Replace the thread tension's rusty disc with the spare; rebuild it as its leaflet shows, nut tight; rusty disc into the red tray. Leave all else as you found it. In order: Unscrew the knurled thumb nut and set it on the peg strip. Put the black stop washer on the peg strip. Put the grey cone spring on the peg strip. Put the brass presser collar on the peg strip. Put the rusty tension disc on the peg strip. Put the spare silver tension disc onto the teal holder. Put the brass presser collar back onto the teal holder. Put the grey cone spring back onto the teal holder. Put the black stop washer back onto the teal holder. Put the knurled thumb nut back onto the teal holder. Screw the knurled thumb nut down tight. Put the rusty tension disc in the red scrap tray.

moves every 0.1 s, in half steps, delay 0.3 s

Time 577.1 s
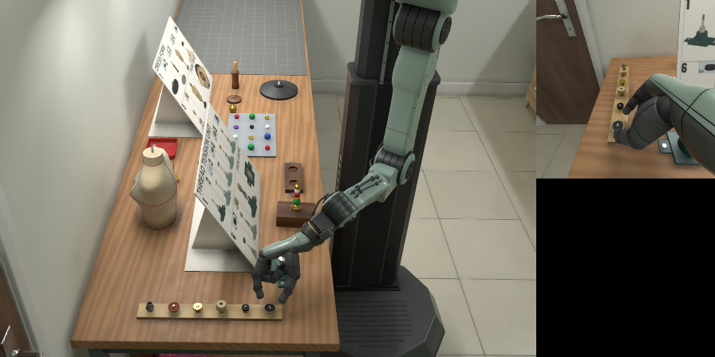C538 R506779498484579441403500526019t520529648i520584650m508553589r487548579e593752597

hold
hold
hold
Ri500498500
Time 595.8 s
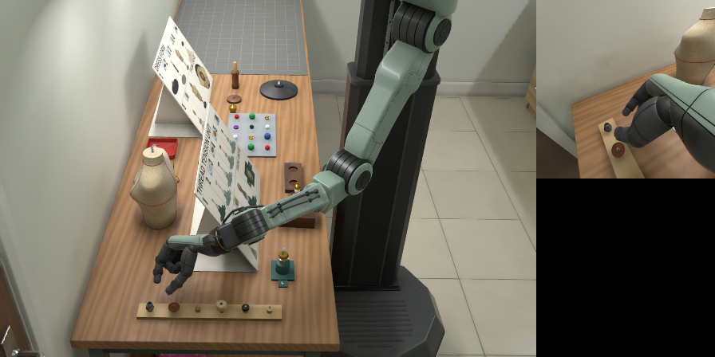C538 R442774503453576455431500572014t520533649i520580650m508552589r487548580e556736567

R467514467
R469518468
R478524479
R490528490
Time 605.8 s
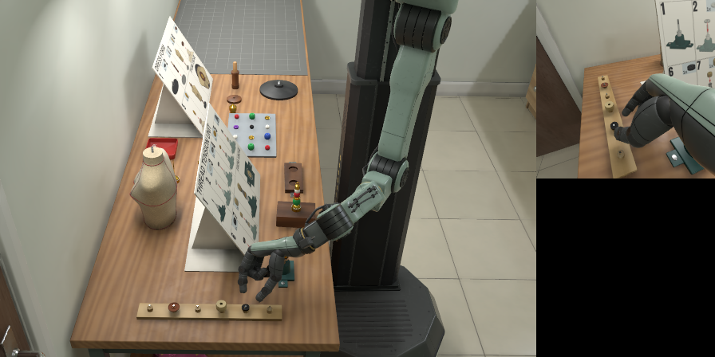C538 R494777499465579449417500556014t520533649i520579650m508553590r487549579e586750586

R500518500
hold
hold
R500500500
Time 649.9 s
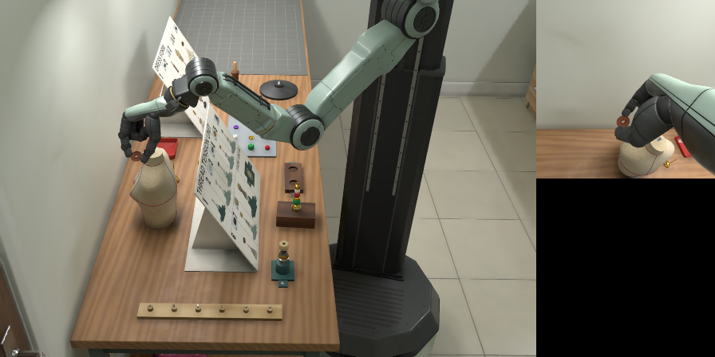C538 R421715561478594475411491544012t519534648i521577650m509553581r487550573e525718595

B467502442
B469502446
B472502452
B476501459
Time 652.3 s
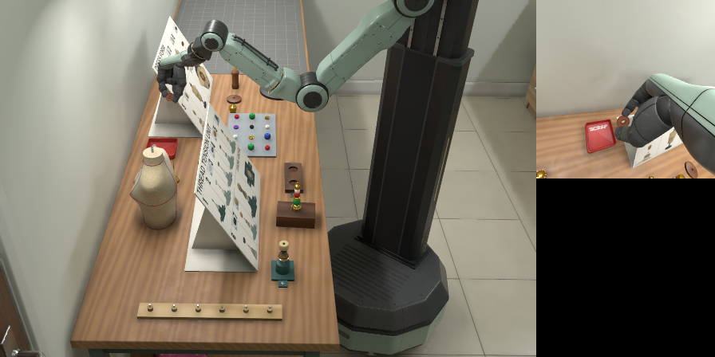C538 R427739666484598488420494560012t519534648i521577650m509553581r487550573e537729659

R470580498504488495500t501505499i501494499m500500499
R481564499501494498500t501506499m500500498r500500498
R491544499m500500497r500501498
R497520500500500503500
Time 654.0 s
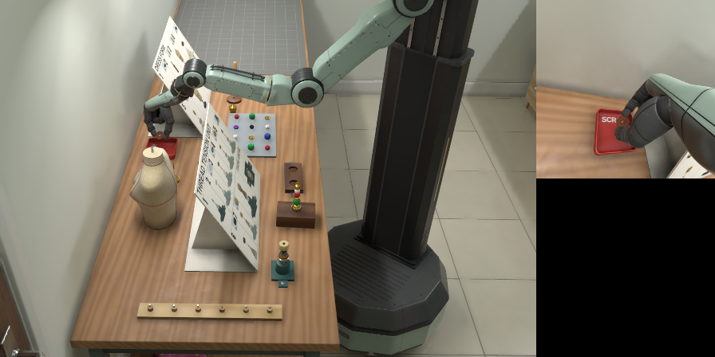C538 R416773665495599490411500545012t519534648i521577650m509553581r487550572e533726661

R500534500r500500501
R502526501
R502516501
R500508500
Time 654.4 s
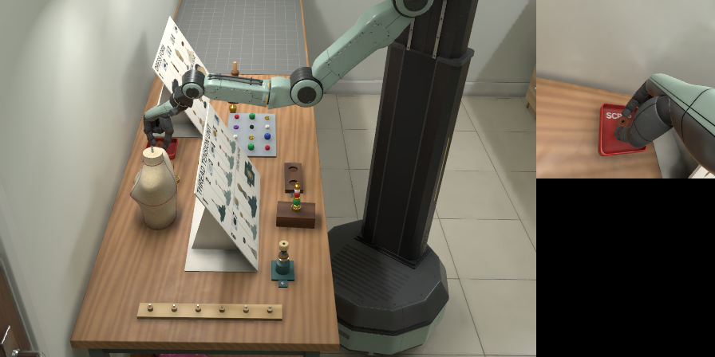C538 R415782665495599490411500545012t519534648i521577650m509553581r487550572e533726661

hold
hold
hold
Rt500502500i500498500
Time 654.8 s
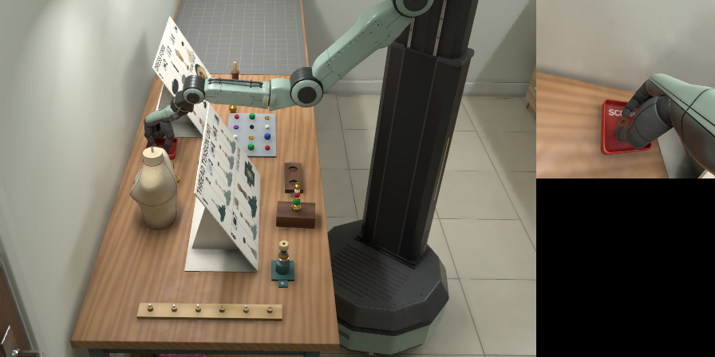C538 R415785665495599490411500545012t519534648i521577650m509553581r487550573e533726661

Rt499500500i500499500
Rt500499500i500501500
hold
Rt501499500i500501500
Ri500501500
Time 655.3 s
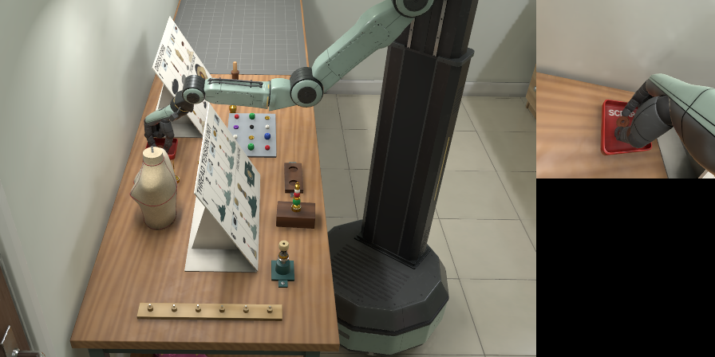C538 R415785665495599490411500545013t519533649i520577650m509553581r487550573e533726661

Rt500495500i499505500
Ri499506500m500500503r500499503
Rt500497500m499500506r500499505
Rm499500506r500499505
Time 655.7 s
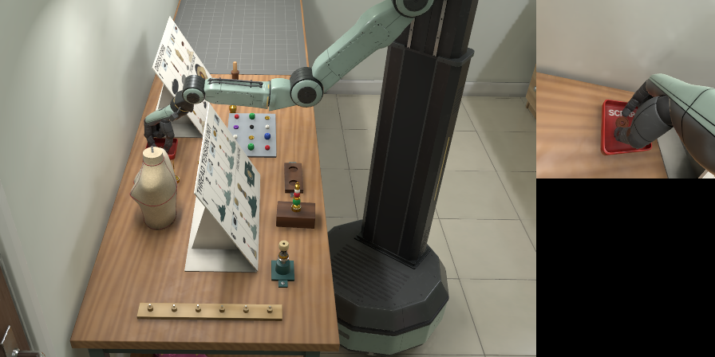C538 R415785665495599490411500545015t520532649i521579650m509553582r487550573e533726661

Rm500499504
R501500498m500500502r500500502
Rr500500501
R500500500m500501501
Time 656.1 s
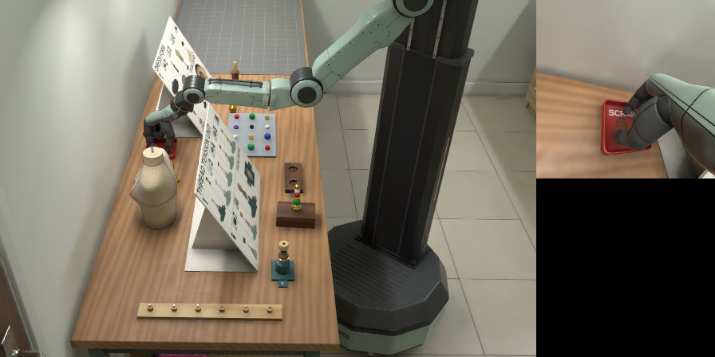C538 R415785665495599490411500545021t519528648i520585650m508552587r487549578e533726661

R499488502
R500466500m500500501
R507444500
R520432500
R533426499
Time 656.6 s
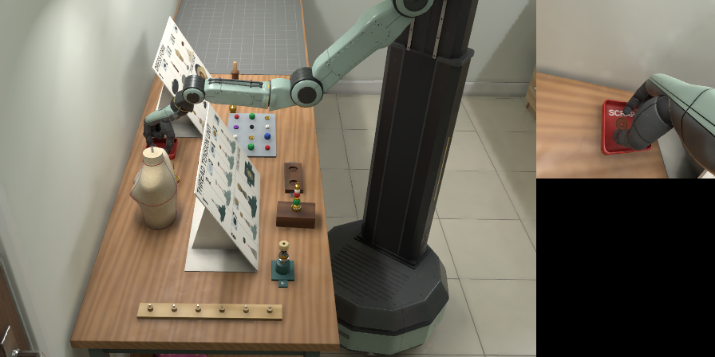C538 R415784665495599490411500545022t519528648i520585650m508553589r487549579e533726661

R548422498
R557420496
R561420497
R556426498
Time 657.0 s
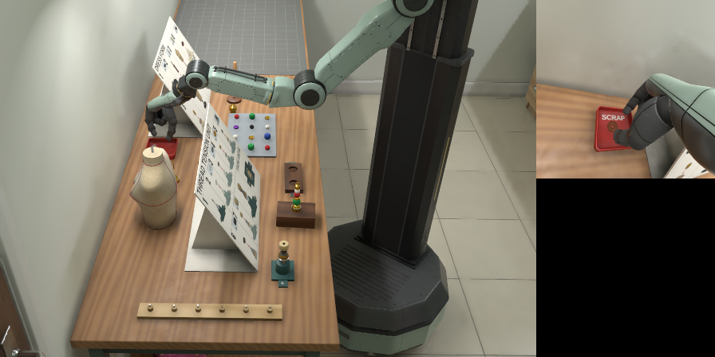C538 R419770665494599491411499546021t519528648i520585650m508552590r487549579e536728661

R543444499
R528466498
R513486499
R503496500
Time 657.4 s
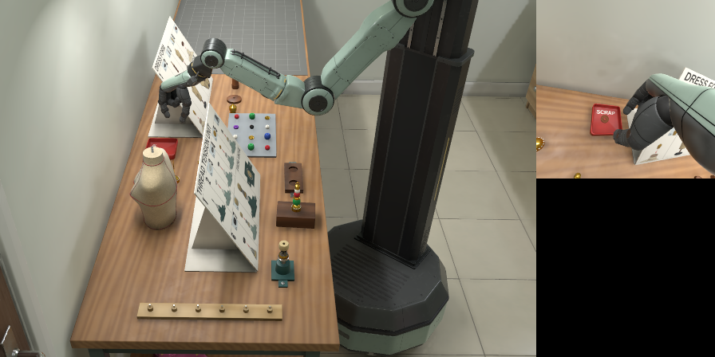C538 R431752664494599491411499546021t519528649i520585650m508552590r487549579e542733660

hold
hold
hold
hold
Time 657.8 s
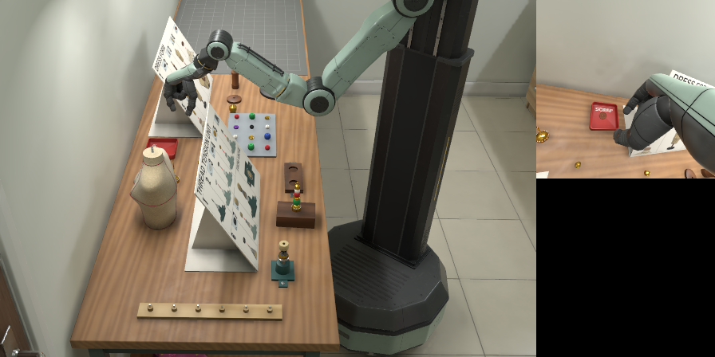C538 R435748664495599490411500546021t519528649i520585650m508552590r487549579e542733660

hold
hold
hold
hold
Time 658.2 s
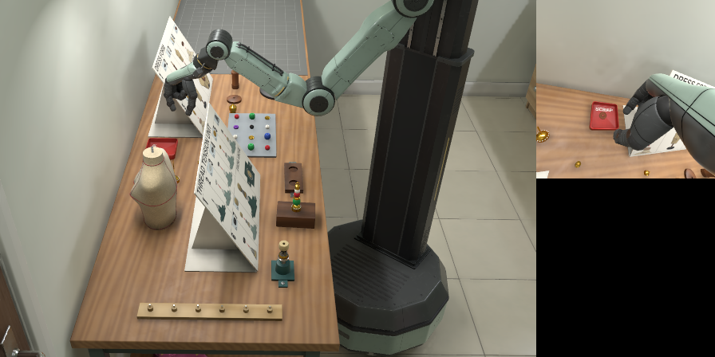C538 R435748664495599490411500545021t519528649i520585650m508552590r487549579e542733660

hold
hold
hold
hold
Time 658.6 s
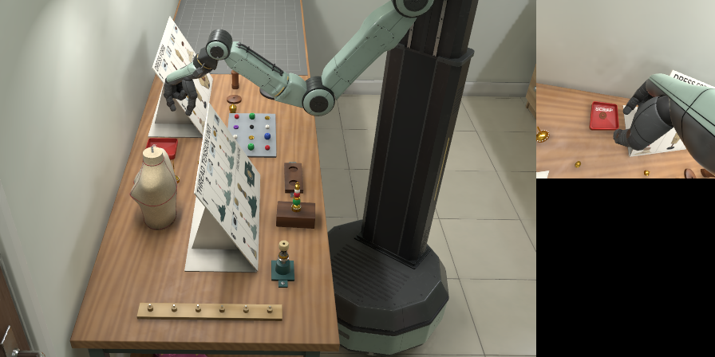C538 R435748664495599490411500545021t519528649i520585650m508552590r487549579e542733660

done
